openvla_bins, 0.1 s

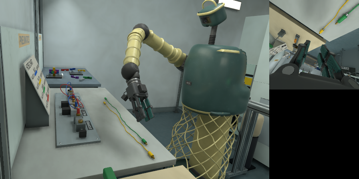R 43 111 782, 28 85 -44, 76 8 64, 36. Camera 448, 10 -97 -24

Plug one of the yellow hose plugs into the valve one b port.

135 137 123 122 139 118 81
